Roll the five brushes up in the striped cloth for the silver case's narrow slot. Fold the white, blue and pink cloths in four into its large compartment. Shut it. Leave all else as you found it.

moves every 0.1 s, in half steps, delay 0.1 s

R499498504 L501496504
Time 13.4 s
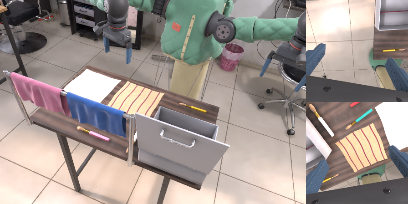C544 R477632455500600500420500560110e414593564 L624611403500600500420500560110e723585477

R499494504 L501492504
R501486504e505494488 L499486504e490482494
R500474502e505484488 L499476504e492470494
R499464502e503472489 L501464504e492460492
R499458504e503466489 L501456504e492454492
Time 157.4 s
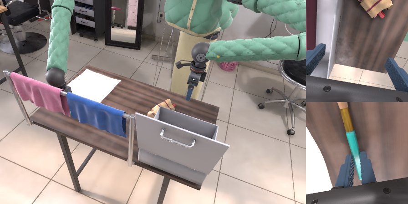C544 R407719453500600500465500406013e409597562 L565672452500600500535500594110e682575433

hold
hold
hold
hold
hold
R501496504
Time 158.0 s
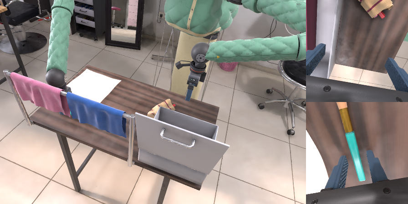C544 R407720452500600500465500406035e409598562 L565672452500600500535500594110e682575433

hold
hold
hold
R500476502
R500456502500502500500
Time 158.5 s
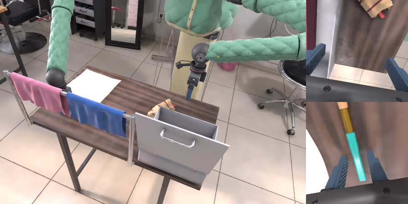C544 R407720453500600500465500407035e409598562 L565672452500600500535500594110e682575433

R499444502500506500500
R503448505501510498500e502484491
R510458508506518492500
R521470509510524489500
R539480515514528488500
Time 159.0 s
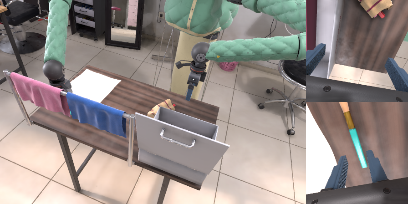C544 R409708453503600503455504411035e407591564 L565672452500600500535500594110e683575433

R554480519513532486500
R570480523515534486500e509504485
R581482527515532486500e509504485
R593482526515530486500e509510485
R598486529513532486500e506512490
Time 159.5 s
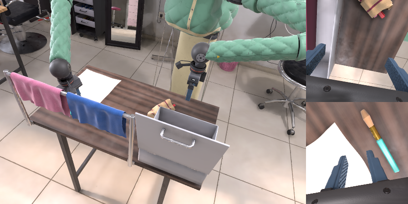C544 R424704458515598512435519426035e407589564 L565672452500600500535500594110e683575433

R603490530513534484500e506512490
R606490529514532484500
R604492527515532486500
R606494529514532484500e506522492
R602494526512528481500e505526495
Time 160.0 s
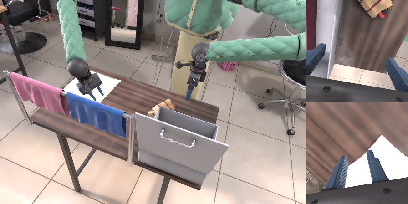C544 R453702465533593517419537454035e407590564 L565672452500600500535500594110e682574432

R601498524509524479500e505536497
R601504522507522478500e506544499
R603508523506520476500e508550498
R605514525506518474500e510558498
R605516523504518476500
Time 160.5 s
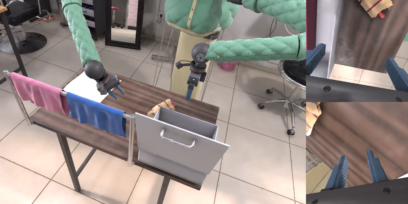C544 R480703471554583515421556475035e407596566 L565672452500600500535500594110e682575432

R601518522505518478500
R592520520503516479500
R585520517503514481500e516556496
R574518514502512485500
R565516512503512487500
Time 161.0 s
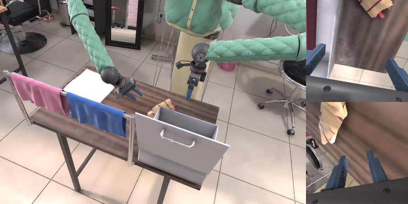C544 R505708476570571510430570489035e408609567 L565672452500600500535500594110e682575432

R553514513503510487500
R542508512501508489500
R531506509
R518502506499502496500
hold
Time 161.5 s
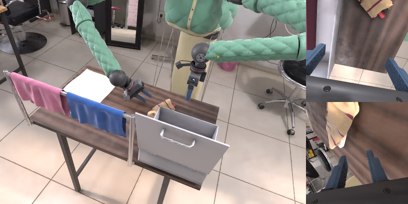C544 R517712478576565506435576495035e411618568 L565672452500600500535500594110e682575432

hold
hold
R500498502500504500510
R500498502500508500500e501500498
R500498500500514500500
R500498498500516498500
